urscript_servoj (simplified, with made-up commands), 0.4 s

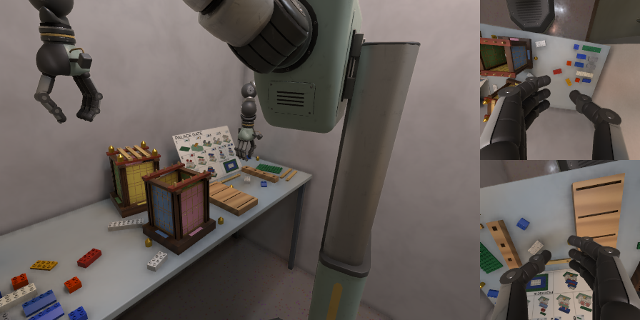R joints 91 73 -122 111 -61 -10 52, 397 -411 201, -1 1 -100, 29 96 1, 27, tips 0 -23 145, 23 22 147, 0 22 146, -23 22 147. L joints 137 49 -131 109 -77 26 45, 500 316 492, 1 -1 -100, 13 99 0, 31, tips 0 25 145, 23 -23 147, 0 -23 147, -23 -24 147. Torso joints 912. Base. Camera -96 644 604, 42 -84 -34, -89 -46 4
right: servoj([1.5913, 1.2671, -2.1302, 1.9303, -1.0564, -0.1663, 0.9060])
right: rq_move(200)
right: set_thumb([0.000, -0.023, 0.145])
right: set_index([0.023, 0.022, 0.147])
right: set_middle([0.000, 0.022, 0.146])
right: set_ring([-0.023, 0.022, 0.147])
left: servoj([2.3903, 0.8469, -2.2845, 1.8950, -1.3494, 0.4607, 0.7826])
left: rq_move(193)
left: set_thumb([0.000, 0.025, 0.145])
left: set_index([0.023, -0.023, 0.147])
left: set_middle([0.000, -0.023, 0.147])
left: set_ring([-0.023, -0.024, 0.147])
set_torso([0.912])
set_base([0.000, 0.000, 0.0000])

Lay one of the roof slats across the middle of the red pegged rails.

right: servoj([1.5419, 1.3733, -2.1672, 1.8186, -0.9604, -0.1441, 0.9948])
right: rq_move(199)
right: set_thumb([0.000, -0.023, 0.144])
left: servoj([2.3874, 0.8465, -2.2852, 1.8950, -1.3472, 0.4583, 0.7835])
left: rq_move(194)
left: set_thumb([0.000, 0.026, 0.145])
set_torso([0.914])
set_base([0.000, 0.000, -0.0001])
